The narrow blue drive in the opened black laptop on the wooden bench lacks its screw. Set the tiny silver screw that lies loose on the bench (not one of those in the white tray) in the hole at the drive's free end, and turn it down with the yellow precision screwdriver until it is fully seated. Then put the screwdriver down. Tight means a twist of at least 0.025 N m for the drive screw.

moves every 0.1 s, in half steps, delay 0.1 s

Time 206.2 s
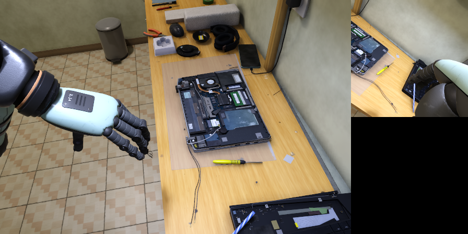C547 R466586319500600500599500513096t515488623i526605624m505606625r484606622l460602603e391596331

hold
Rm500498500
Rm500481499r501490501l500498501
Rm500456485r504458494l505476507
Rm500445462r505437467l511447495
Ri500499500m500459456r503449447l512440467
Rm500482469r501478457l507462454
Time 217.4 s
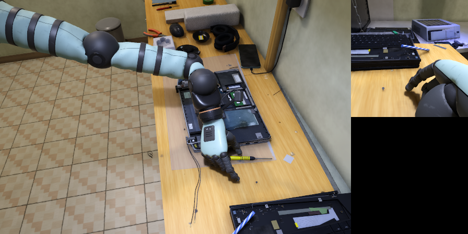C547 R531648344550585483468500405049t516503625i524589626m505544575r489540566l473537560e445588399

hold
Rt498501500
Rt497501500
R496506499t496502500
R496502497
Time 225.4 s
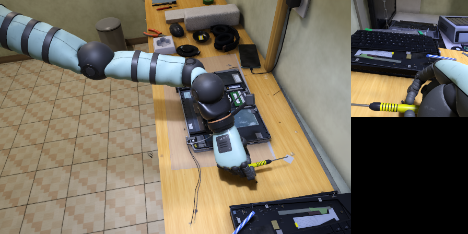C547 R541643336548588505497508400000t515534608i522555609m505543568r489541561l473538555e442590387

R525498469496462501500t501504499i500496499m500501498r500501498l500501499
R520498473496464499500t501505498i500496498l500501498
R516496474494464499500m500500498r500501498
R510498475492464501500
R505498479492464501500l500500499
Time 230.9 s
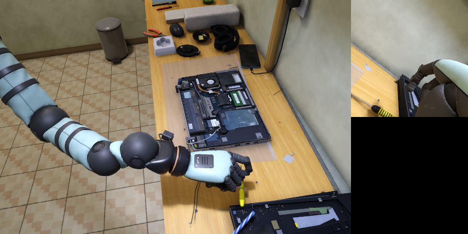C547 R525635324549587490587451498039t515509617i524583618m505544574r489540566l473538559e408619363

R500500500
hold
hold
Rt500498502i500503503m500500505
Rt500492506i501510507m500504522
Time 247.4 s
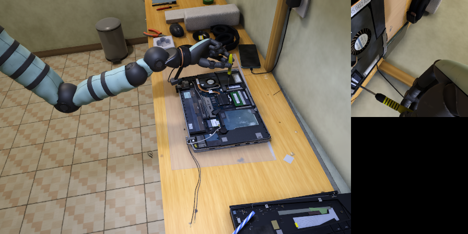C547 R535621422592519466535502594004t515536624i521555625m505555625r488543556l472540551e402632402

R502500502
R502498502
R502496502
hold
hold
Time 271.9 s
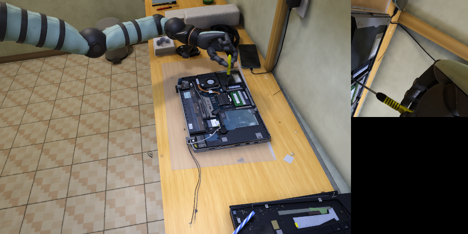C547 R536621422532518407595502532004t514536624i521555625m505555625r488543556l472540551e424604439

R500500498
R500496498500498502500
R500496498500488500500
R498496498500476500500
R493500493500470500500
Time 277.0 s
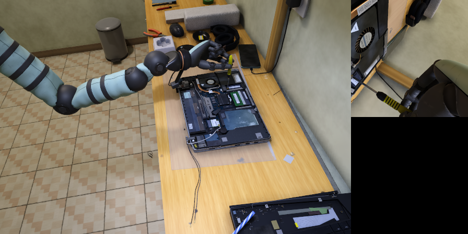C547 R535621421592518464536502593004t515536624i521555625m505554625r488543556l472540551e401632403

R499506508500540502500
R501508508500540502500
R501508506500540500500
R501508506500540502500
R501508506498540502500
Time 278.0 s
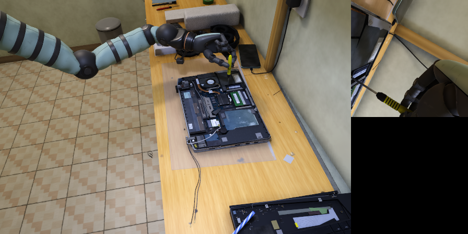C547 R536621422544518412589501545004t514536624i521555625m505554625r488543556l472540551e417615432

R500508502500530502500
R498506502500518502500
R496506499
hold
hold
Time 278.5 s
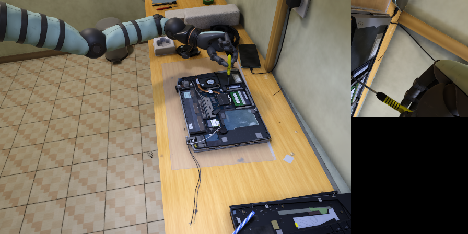C547 R536621422532518407594502533004t515536624i521555625m505554625r488543556l472540551e423605439

R500500500
R500496498
R500496498500488500500
R498496498500474500500
R493500493500468500500
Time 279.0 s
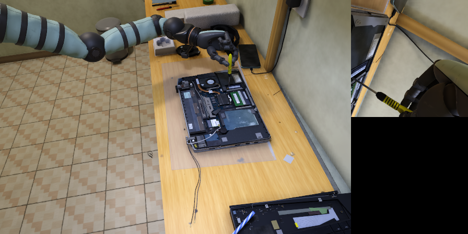C547 R536621422540518410591502541004t515536624i521555625m505554625r488543556l472540551e419612435

R495498495500468500500
R496498497500468500500
R494500497500466500500
R495500495500466498500
R497500493500468498500
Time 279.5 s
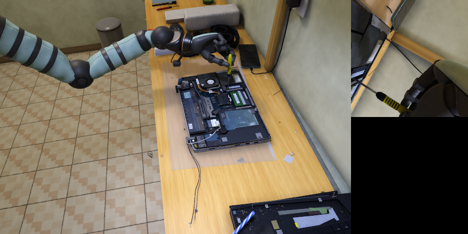C547 R535620422566518427574502567004t515536624i521555625m505554625r488543556l472540551e407626421

R499500496500468500500
R497500495500466500500
R497500493500466500500
R497502493500468500500
R501502496500480500500
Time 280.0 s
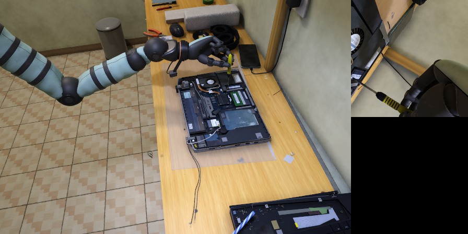C547 R535620421585518450550502586004t515536624i521555625m505554625r488543556l472540551e401632408

R500502498500492500500
R502500502
hold
R502500498502498500500
R500500498502486500500
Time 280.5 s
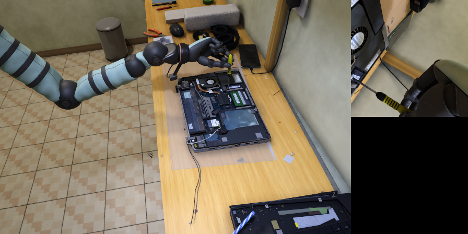C547 R535620421587518454546502589004t515536624i521555625m505554625r488543556l472540551e401632407

R499500494500470500500
R497500490500464500500
R499500490500462500500
R501502494500460500500
R501500492500460500500
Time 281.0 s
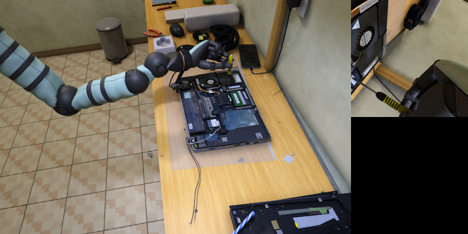C547 R535620421597518483516502599004t515536624i521555625m505554625r488543556l472540551e406629396

R501500492500460500500
R501500494502460500500
R501500494502460500500
R503500492500462502500
R503498492500464502500
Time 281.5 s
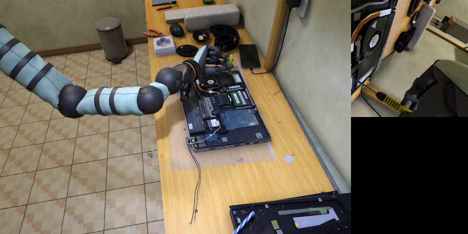C547 R535621420597518519480502598004t515536624i521555625m505554625r488543556l472540551e420618383

R503498494500466500500
R503498496500474500500
hold
hold
R498502502
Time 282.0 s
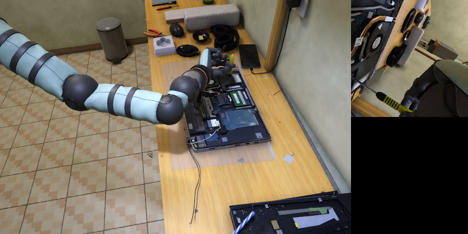C547 R535621420592518536463502593004t515536624i521555625m505554625r488543556l472540551e430605377

hold
hold
R500502502
R498504502
R498504500
R498504498
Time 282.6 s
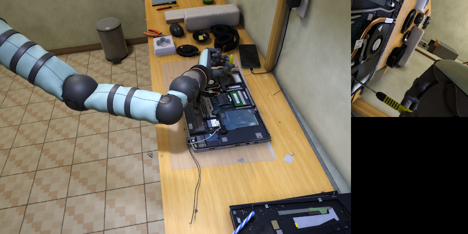C547 R535621420592518536463502593004t515536624i521555625m505554625r488543556l472540551e430606377

hold
R500502500
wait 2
R498504500
R498508498500502500500
R498508500500512500500
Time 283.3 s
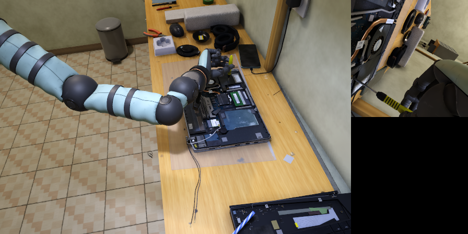C547 R535621420592518536463502593004t515536624i521555625m505554625r488543556l472540551e429607377

R497508504500524502500
R493508509500532502500
R495508507500536500500
R495508507500540500500
R495506509500540500500
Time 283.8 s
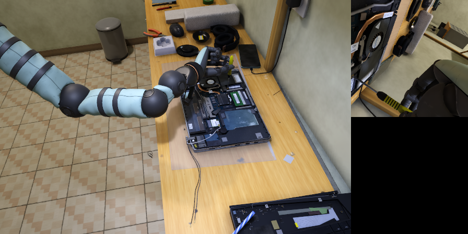C547 R535621420598518511488502599004t515536624i521555625m505554625r488543556l472540551e415623387

R495506509500540500500
R497506508500540500500
R497506508500540502500
R497506508500540502500
R499506508500540500500
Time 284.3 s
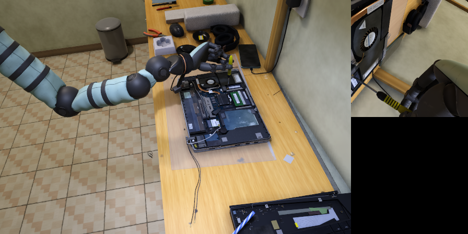C547 R535621421595518475525502597004t515536624i521555625m505554625r488543556l472540551e403631400

R499506508500540500500
R499506508498540500500
R499506506498540500500
R501508506500540502500
R501508506500542502500
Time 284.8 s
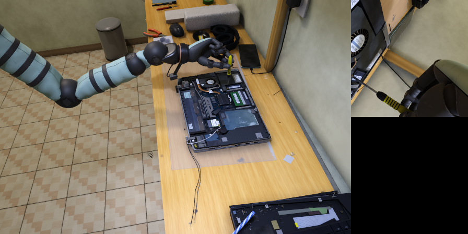C547 R535621421580518443558501582004t515536624i521555625m505554625r488543556l472540551e402630413

R501508508500542502500
R501508508500540502500
R501508506500540502500
R501508504500540502500
R501508504500538502500
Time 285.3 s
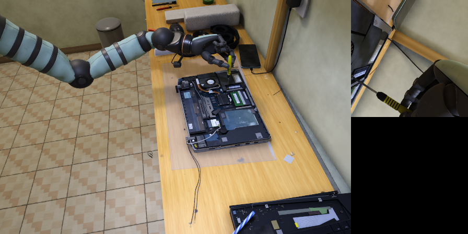C547 R535621422554518418583501555004t515536624i521555625m505554625r488543556l472540551e413619429

R501508504500536502500
R501508504500532502500
R498506502500520502500
hold
hold
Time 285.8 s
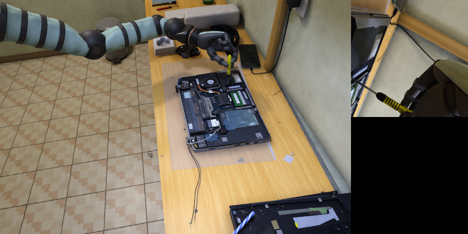C547 R535621422531518407595501532004t515536624i521555625m505554625r488543556l472540551e423604439

hold
R500500500
R502496498500498502500
R501496496500486502500
R497496495500476500500
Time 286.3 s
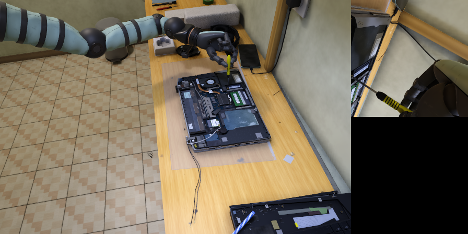C547 R536621422533518407594502534004t515536624i521555625m505554625r488543556l472540551e422608437

R493500493500468500500
R496498497500464498500
R495498495500462498500
R495500495500460500500
R495500493498460500500
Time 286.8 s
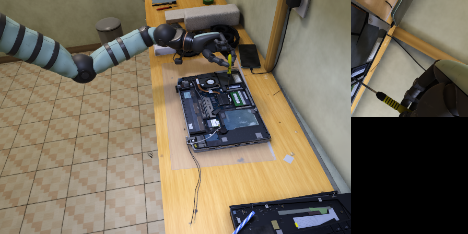C547 R535620421561519423578502562004t515536624i521555625m505554625r488543556l472540551e408625422

R497500493500462498500
R497502493500462500500
R497502493500460500500
R499500494500460500500
R499500494500460500500
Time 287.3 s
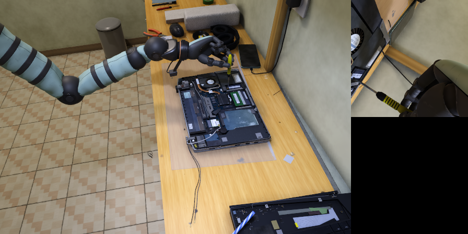C547 R535620421584518449551502586004t515536624i521555625m505554625r488543556l472540551e401632407

R501502494502460500500
R501502492502460500500
R501502492502460500500
R503502492502460500500
R503500492502460500500
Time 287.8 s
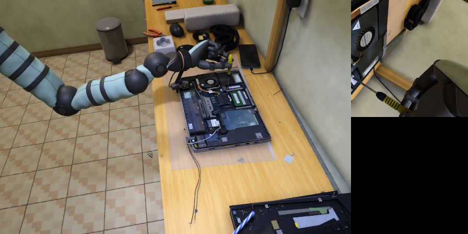C547 R535620421597518483517503599004t515536624i521555625m505554625r488543556l472540551e407629395

R505500491502460502500
R505500491502460502500
R505500493500460500500
R503498494500462500500
R505498493502464502500
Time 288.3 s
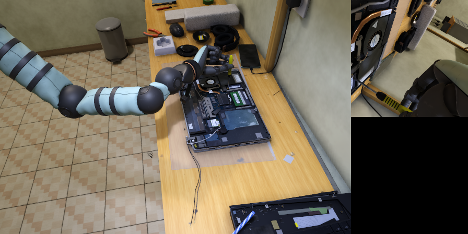C547 R535621420597517519480503598004t515536624i521555625m505554625r488543556l472540551e422616382

R505498493502470502500
R503496496500482502500
R500500500500494502500
R500502502t504533483m500485491
hold
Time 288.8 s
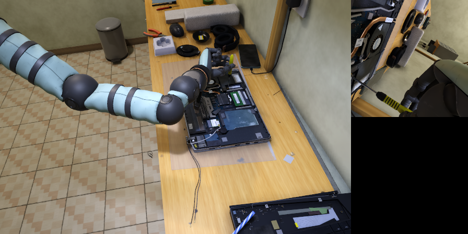C547 R535621420591518536463502593004t515536624i521555625m505554625r488543556l472540551e430605377

hold
hold
R498502502
R498504502
R498506500
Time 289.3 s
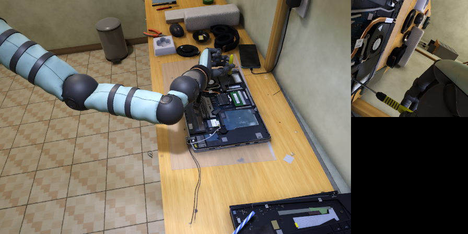C547 R535621420591518536463502593004t515536624i521555625m505554625r488543556l472540551e430606377

hold
hold
hold
R498504500
R498508498500502500500
R498508500500514500500
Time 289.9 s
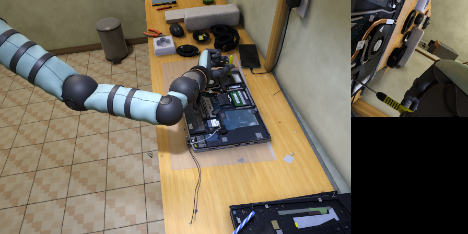C547 R535621420592518536463502593004t514536624i521555625m505554625r488543556l472540551e430606377

R497508504500526500500
R493508509500532500500
R495506507500536502500
R495506507500538502500
R495506507500540500500
